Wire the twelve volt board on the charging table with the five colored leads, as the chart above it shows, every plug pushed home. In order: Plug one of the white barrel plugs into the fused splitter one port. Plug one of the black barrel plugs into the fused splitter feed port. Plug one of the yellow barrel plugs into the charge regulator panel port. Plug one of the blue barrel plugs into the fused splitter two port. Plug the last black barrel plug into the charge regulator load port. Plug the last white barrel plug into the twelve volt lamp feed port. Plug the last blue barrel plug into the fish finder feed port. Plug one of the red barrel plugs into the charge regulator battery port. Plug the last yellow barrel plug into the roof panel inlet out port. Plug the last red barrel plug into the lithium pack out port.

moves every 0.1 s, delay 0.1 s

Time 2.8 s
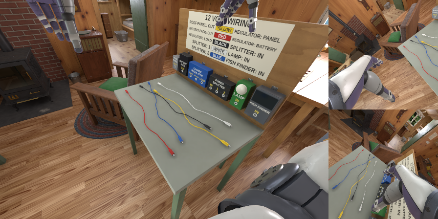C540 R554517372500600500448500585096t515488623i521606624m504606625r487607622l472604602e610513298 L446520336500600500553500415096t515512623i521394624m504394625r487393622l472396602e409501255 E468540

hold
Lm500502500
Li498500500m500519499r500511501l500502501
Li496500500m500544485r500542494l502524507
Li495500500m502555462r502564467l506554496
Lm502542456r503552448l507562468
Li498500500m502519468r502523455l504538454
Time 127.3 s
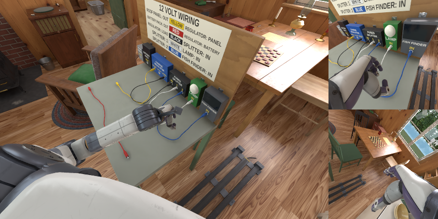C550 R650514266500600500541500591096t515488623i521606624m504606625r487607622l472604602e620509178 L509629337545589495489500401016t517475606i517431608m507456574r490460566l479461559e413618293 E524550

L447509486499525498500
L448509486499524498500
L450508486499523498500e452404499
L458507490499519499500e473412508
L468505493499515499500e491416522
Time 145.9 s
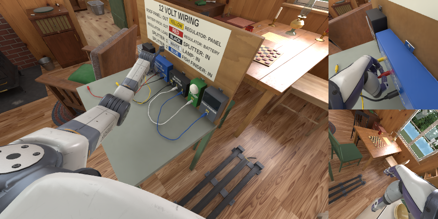C550 R650514266500600500541500591096t515488623i521606624m504606625r487607622l472604602e620509178 L487635434543589513555485418001t520465606i519443608m507455563r490457555l478458551e453596328 E524550

Lt500504500i499496499
Lt500508501i499491499m500501503r500501502l500501501
Lt499510502i498491499m500501507r500502506l501503503
Lt499504500i499494500m500502507r500501505l501502506
Lm499501507r500502504l500501503
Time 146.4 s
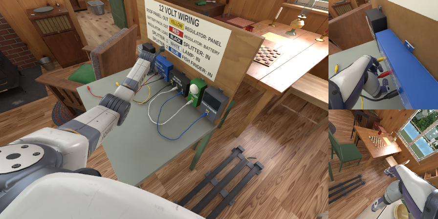C550 R650514266500600500541500591096t515488623i521606624m504606625r487607622l472604602e620509178 L487635434543589513555485418014t519475607i518434607m507456568r490459559l478460553e453596329 E524550

L499499500t499499499i500497500m499500505r500501505l500500502
L495491497500499500500r500501505l500500502
L488482493500497500500i499498500r500499503
L479475487501493500500r500500502
L470473481501488501500i500501500r500500501l500500502
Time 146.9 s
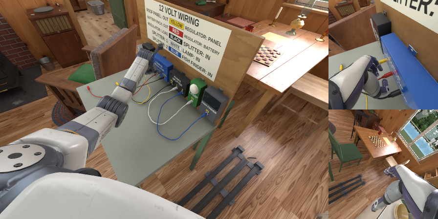C550 R650514266500600500541500591096t515488623i521606624m504606625r487607622l472604602e620509178 L485631433543589514557485419015t518474606i517431607m506456574r490460565l478460557e451597327 E524550

L460479477501486501500
L453488476501486501500
L449494475501486501500
L448495475501486501500l501501501
L449496475501486500500
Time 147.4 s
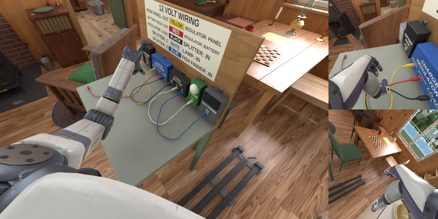C550 R650514266500600500541500591096t515488623i521606624m504606625r487607622l472604602e620509178 L464622422536590526575489435015t518474606i517431607m506456574r490460566l478460559e437606319 E524550

L448496475501486501500e469510480
L448495475501486501500e469507480
L448495475501486501500
L448496475501486501500
L449496475501486502500
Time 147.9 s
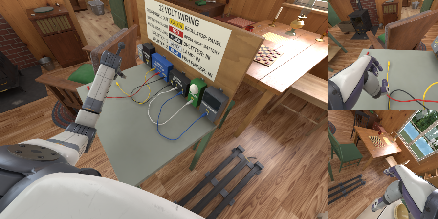C550 R650514266500600500541500591096t515488623i521606624m504606625r487607622l472604602e620509178 L433619407526589537590491458015t518474606i517431607m506456574r490460566l479461560e422611308 E524550

L449495476500486502500
L449495475500486501500
L449496475500486501500e478500481
L450496476501486502500
L449495476501486502500
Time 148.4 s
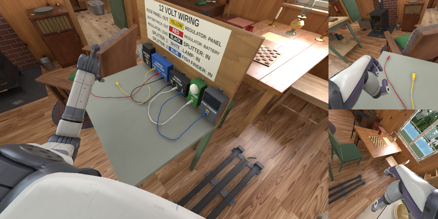C550 R650514266500600500541500591096t515488623i521606624m504606625r487607622l472604602e620509178 L406617394514589544598494482015t518474606i517431607m506456574r490460566l479461560e411613298 E524550

L450495476500486502500
L450494476500485502500
L453494477501485502500e486496488
L462495481500488501500
L473495487500491501500
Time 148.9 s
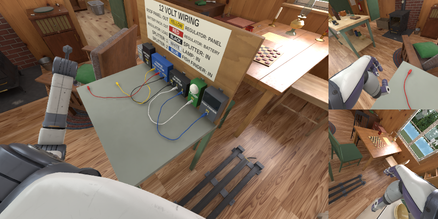C550 R650514266500600500541500591096t515488623i521606624m504606625r487607622l472604602e620509178 L380614382500588547600497507015t518474606i517431607m506456574r490460566l479461560e403613289 E524550

L485496493500495501500
L495499498500498501500
hold
hold
B501500500
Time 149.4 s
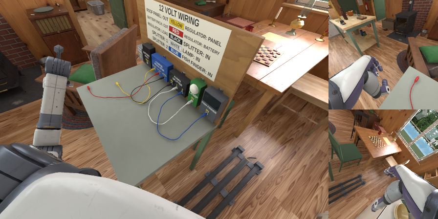C550 R650514266500600500541500591096t515488623i521606624m504606625r487607622l472604602e620509178 L374612379496588547599498513015t518474606i517431607m506456574r490460566l479461560e401612288 E524550

B505497500
B513492500
B523487500
B533481500
B541476499
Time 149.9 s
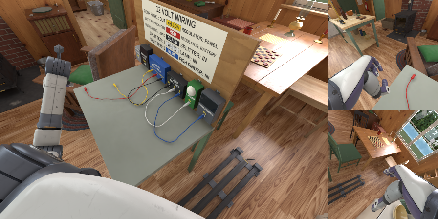C550 R650513266501600500541500591096t515488623i521606624m504606625r487607622l472604602e621509179 L375612380496588547599497513015t518474606i517431607m506456574r490460566l479461560e402612289 E524550

B547473499
B552470499
B556468500
B558466500
B559466500
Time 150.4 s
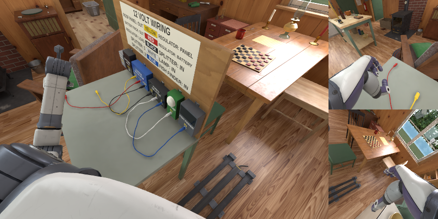C550 R650513266500600500541500591096t515488623i521606624m504606625r487607622l472604602e618509176 L374612380496588547599497513015t518474606i517431607m506456574r490460566l479461560e398612286 E524550

B558467499
B556468499
B550471499
L499500499 B544474500
B537479500
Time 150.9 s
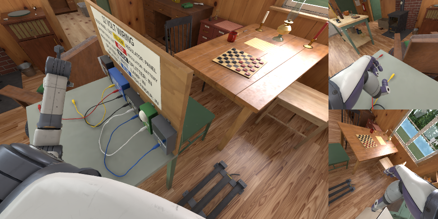C550 R650514266500600500541500591096t515488623i521606624m504606625r487607622l472604602e618509176 L374613379496588547599498513015t518474606i517431607m506456574r490460566l479461560e398612286 E524550

B529484500
B520488500
B510494500
hold
hold
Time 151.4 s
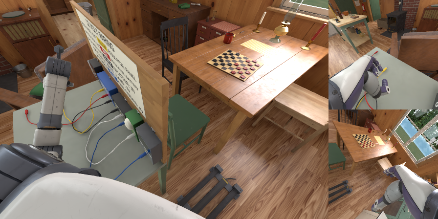C550 R650514266500600500541501591096t515488623i521606624m504606625r487607622l472604602e620509177 L374612379496588547599498513015t518474606i517431607m506456574r490460566l479461560e400612287 E524550

hold
hold
hold
hold
hold
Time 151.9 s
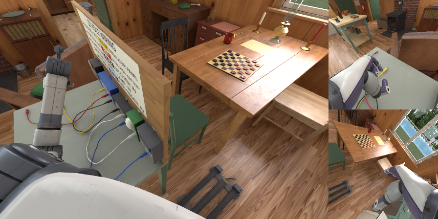C550 R650514266500600500541500591096t515488623i521606624m504606625r487607622l472604602e620509178 L374612379496588547599498513015t518474606i517431607m506456574r490460566l479461560e401612288 E524550

hold
R499500500 L499501500
R500506500e500506500 L500506500e500506500
R501515500e500514500 L501514500e500514500
R501522500e501521500 L501521500e500521500
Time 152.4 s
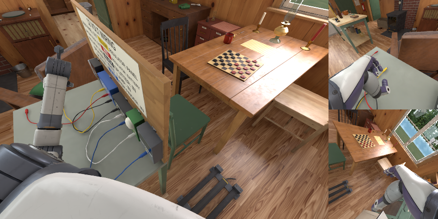C550 R650514266500600500541500591096t515488623i521606624m504606625r487607622l472604602e620510178 L374613379496588547599498513015t518474606i517431607m506456574r490460566l479461560e401612288 E524550

R500525500e501525499 L500525500e501523499
R500525500e501524499 L499526500e501523499
R500523500e500522500 L500523500e500522499
R500517500e499518501 L500517500e499520502
R500509500e498510502 L500508500e499513503
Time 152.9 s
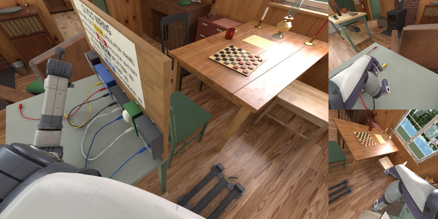C550 R650515266500600500541500591096t515488623i521606624m504606625r487607622l472604602e621511178 L374614379496588547599497513015t518474606i517431607m506456574r490460566l479461560e401612287 E524550

Le499504502
hold
hold
hold
E501500
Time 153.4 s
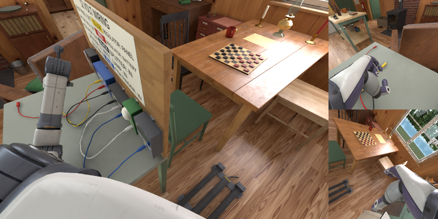C550 R650514266500600500541500591096t515488623i521606624m504606625r487607622l472604602e620509178 L374612379496588547599498513015t518474606i517431607m506456574r490460566l479461560e401612288 E524550

E515494
E542481
E575466
E601454
E608451
E595457
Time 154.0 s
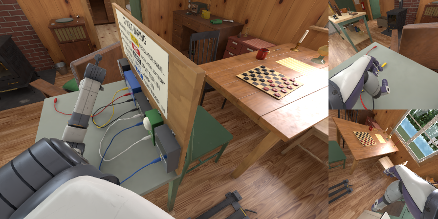C545 R654516236500600500557500582096t515488623i521606624m504606625r487607622l472604602e608511155 L405614399505588547600498494015t518474606i517431607m506456574r490460566l479461560e414614305 E535545

E562472
hold
hold
hold
hold
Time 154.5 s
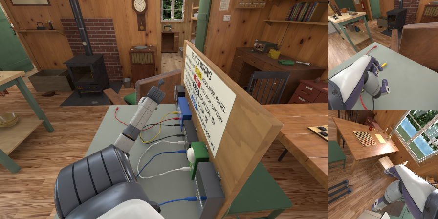C535 R645520173500600500585500553096t515488623i521606624m504606625r487607622l472604602e571515117 L479618421523588541590498456015t518474606i517431607m506456574r490460566l479461560e450618330 E558535

hold
hold
L494507503501495500500
L487514506501489500500
L480520510502484501500
L476524512502480501500
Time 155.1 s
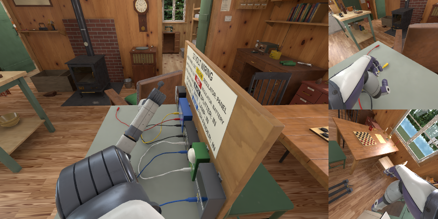C535 R645520173500600500585500553096t515488623i521606624m504606625r487607622l472604602e571515116 L476622422518588544594498465015t518474606i517431607m506456574r490460566l479461560e451618330 E558535

L474527513502478501500
L476526512503479501500
L480520510503483501500
L486514507502488500500
L492507504501494500500
